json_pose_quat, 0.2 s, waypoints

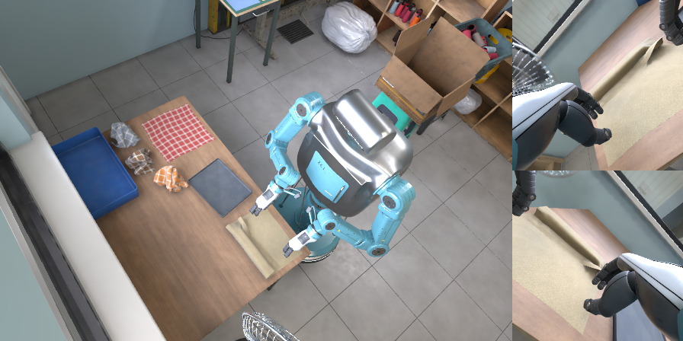R 399 -84 48, 10 0 -100, 100 -2 10, 31, tips 15 24 124, 21 70 125, 4 70 125. L 402 127 48, 10 0 -99, -99 1 -10, 32, tips 15 -24 124, 21 -70 125, 4 -70 125. Base. Camera 948 261 1505, -39 -31 -87, -78 61 13
{"right": {"position": [0.399, -0.084, 0.048], "rotation": [0.034, 0.712, 0.700, 0.033], "gripper": 0.031, "thumb": [0.015, 0.024, 0.124], "index": [0.021, 0.070, 0.125], "middle": [0.004, 0.070, 0.125]}, "left": {"position": [0.402, 0.127, 0.048], "rotation": [0.036, -0.702, 0.710, -0.035], "gripper": 0.032, "thumb": [0.015, -0.024, 0.124], "index": [0.021, -0.070, 0.125], "middle": [0.004, -0.070, 0.125]}, "base": [0.000, 0.000, 0.000]}

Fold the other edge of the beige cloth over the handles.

{"right": {"position": [0.393, -0.084, 0.035], "rotation": [0.013, 0.713, 0.701, 0.016], "gripper": 0.032}, "left": {"position": [0.395, 0.126, 0.034], "rotation": [0.015, -0.703, 0.711, -0.016], "thumb": [0.015, -0.023, 0.124]}}
